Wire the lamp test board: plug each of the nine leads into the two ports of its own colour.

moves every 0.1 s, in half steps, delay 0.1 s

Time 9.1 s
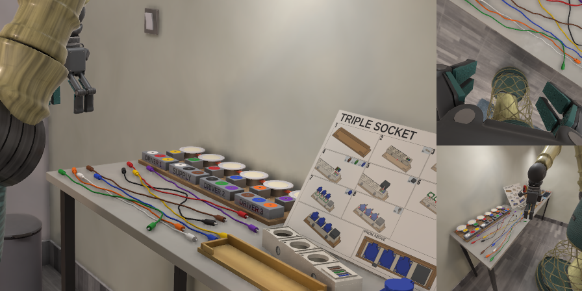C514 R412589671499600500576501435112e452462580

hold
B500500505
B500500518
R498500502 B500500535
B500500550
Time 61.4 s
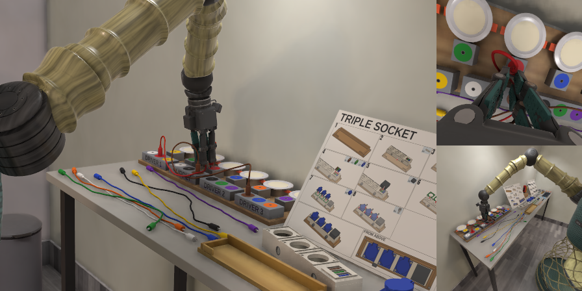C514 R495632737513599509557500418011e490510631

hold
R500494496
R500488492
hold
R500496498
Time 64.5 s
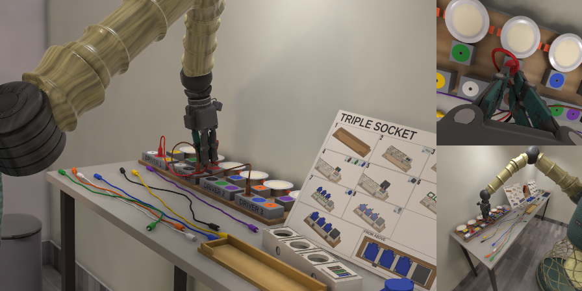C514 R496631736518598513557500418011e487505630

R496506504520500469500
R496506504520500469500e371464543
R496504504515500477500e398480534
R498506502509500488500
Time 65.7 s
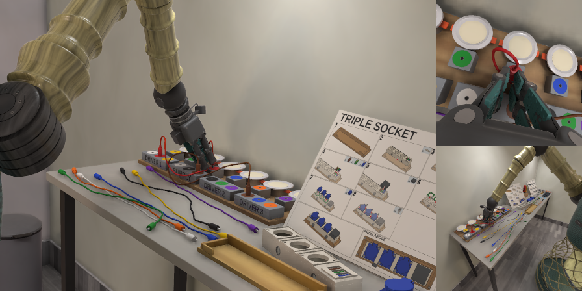C514 R495635737543585530557500418011e456496641

hold
hold
hold
hold
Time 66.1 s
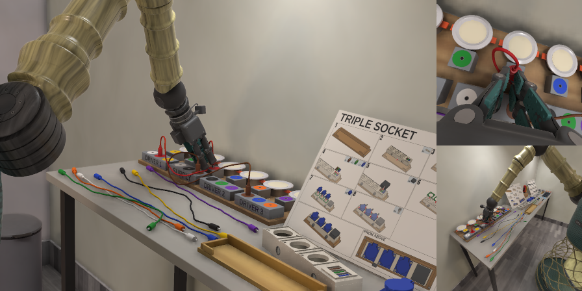C514 R495635737542586530557500418011e457496641

hold
R506494498
R510490499
R508492500
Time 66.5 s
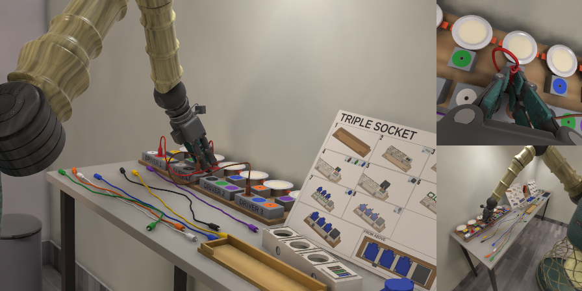C514 R495635736543585530557500418011e457496640

R502496500
hold
hold
R500502496
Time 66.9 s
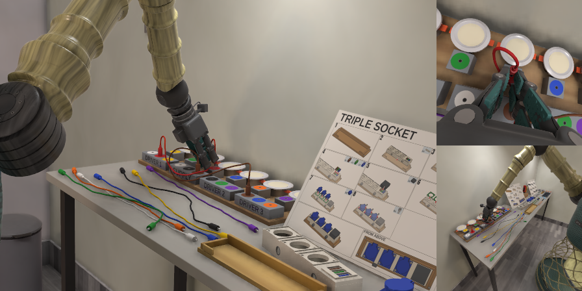C514 R496634736543585530557500418011e458495640

R500506494498502500500
R504504498
R510502507
R514502509
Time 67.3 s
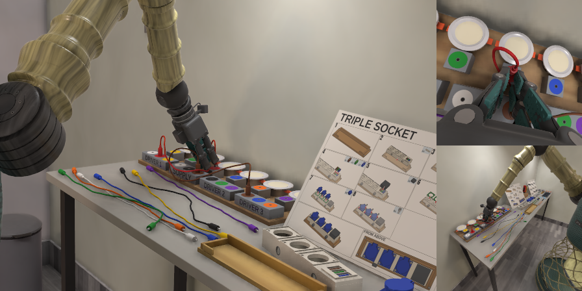C514 R497634736543586529556500417011e458496640

R510502507
R498500498
R490498493
R488500493
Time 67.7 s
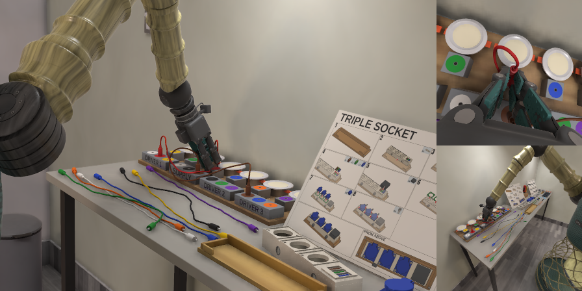C514 R498635737543586529556500417011e459496640

R492502498
R498510498
R500518500
hold
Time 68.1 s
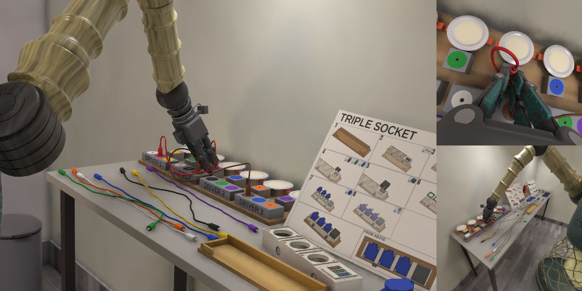C514 R497635736543586529556500417011e457496640

hold
hold
R500508498
R500500500e521500491
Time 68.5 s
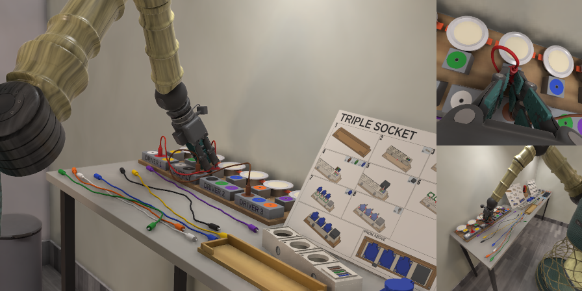C514 R497635736544585529556500417011e455496641

R500494500e521496489
R500488500e513494491
R498488500e502494494
Re500496496
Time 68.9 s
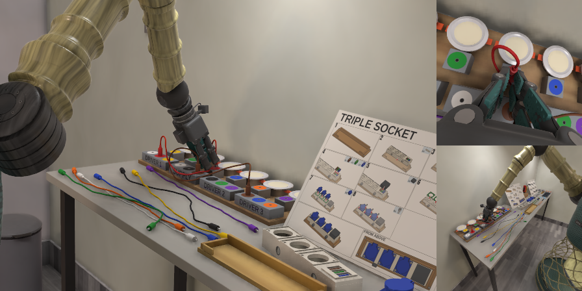C514 R497634736543586529556500417011e458495640

hold
hold
hold
hold
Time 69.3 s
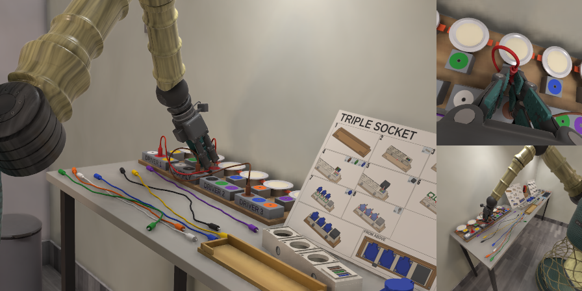C514 R497634736543586529556500417011e458495639

R500490498
R498476498
R496452498e512474473
R496434494e518466461
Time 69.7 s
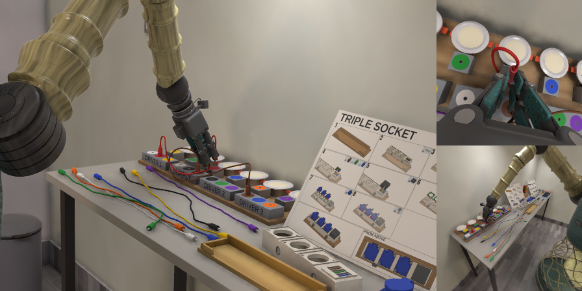C514 R496630736543586529556500417011e458493638

R499418486e521454447
R499410476498500502500
R500410464
R501416450498500502500
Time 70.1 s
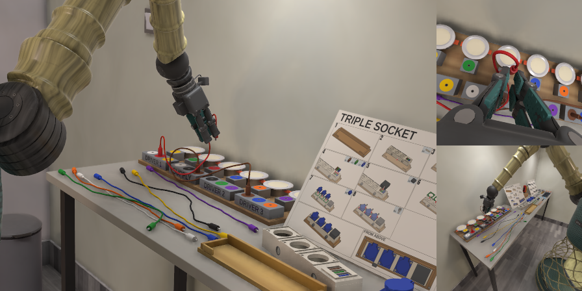C514 R496612732542586529556500417011e462484627

R499422440e517446421
R492430435498500502500
R474444430
R454456431498500502500
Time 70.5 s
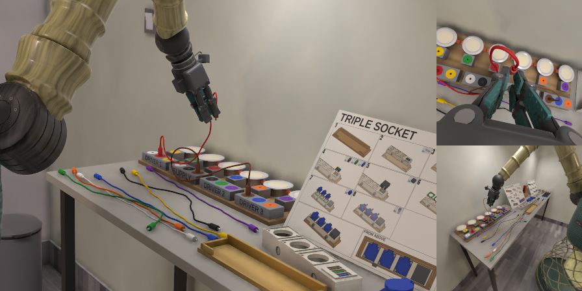C514 R495596719541587528557500418011e464472611

R432474436e467458450
R421490447498500502500e462468466
R415506473e452480493
R412512501498502504500
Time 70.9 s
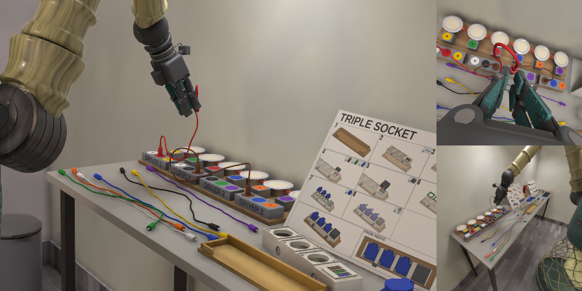C514 R481591706541587528557500418011e457463600

R418518535
R430522560498500502500
R444522567e485530559
R456518560500498502500e493530550
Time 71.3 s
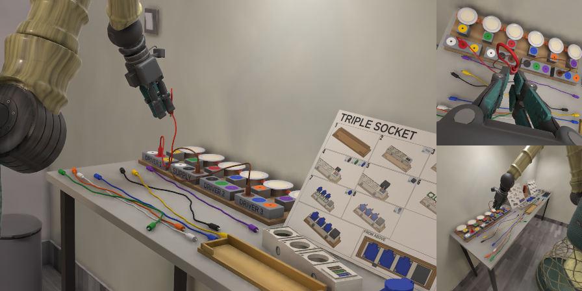C514 R464595714540588526556499417011e447464607

R472510542
R483506525500500502500
R491502512
hold
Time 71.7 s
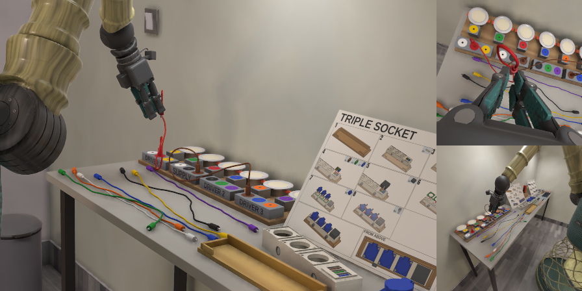C514 R459597722538589526556499417011e446469615

R500500500
hold
hold
hold
